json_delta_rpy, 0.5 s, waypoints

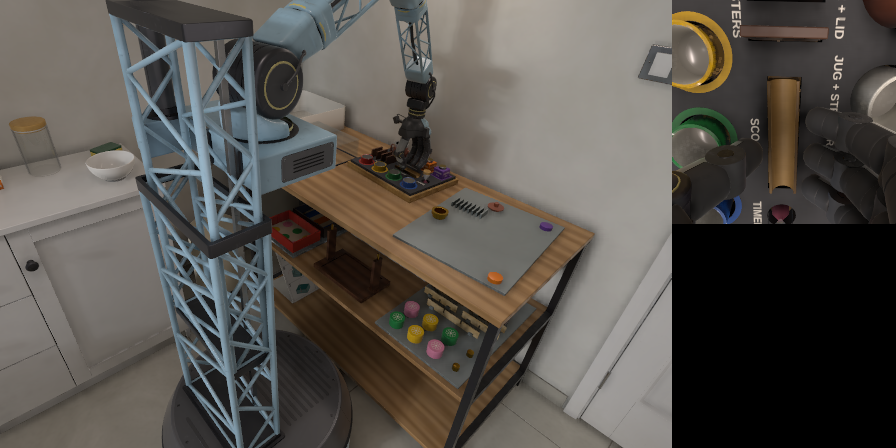R 775 108 851, 0 -1 -100, 99 -13 0, 31, tips 0 -29 176, 30 25 178, 0 26 178, -30 26 178. Base. Camera -413 -721 1499, 59 59 -55, 73 -68 5

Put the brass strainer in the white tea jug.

{"arm": {"position": {"x": -0.3, "y": 0.2, "z": 40.6}, "rotation": {"roll": 0.0, "pitch": 0.1, "yaw": 0.0}, "thumb": {"thumb_x": 0.0, "thumb_y": 0.1, "thumb_z": 0.0}, "index": {"index_x": 0.0, "index_y": 1.6, "index_z": 0.0}, "middle": {"middle_x": 0.0, "middle_y": 0.8, "middle_z": 0.0}, "ring": {"ring_x": 0.0, "ring_y": 0.6, "ring_z": 0.0}}}
